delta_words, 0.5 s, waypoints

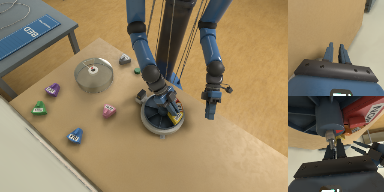R 198 776 389, 57 69 -44, 61 0 79, 11. L 363 787 377, -5 60 -80, -2 -80 -60, 21. Base. Camera 1677, 6 85 52, 100 -7 0

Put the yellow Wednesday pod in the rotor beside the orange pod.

R down 10 close 11 B500500500
